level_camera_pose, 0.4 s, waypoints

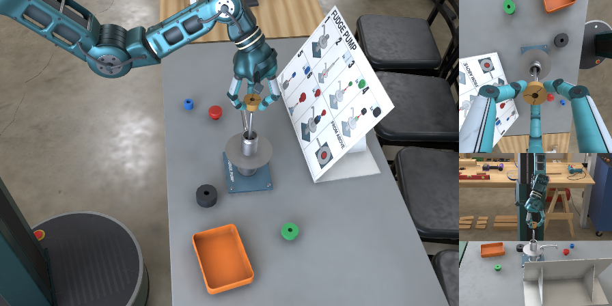R 67 750 782, 0 100 0, -88 0 48, 33, tips 0 -25 152, 21 12 151, -22 13 152. Base. Camera 1817, 2 77 64, 100 -2 0
R517687446500600500412500548033t500500500i500500500m500500500 B500500500

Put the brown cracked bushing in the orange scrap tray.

R514693431540591496425535556018t500524488i472484483m529483482
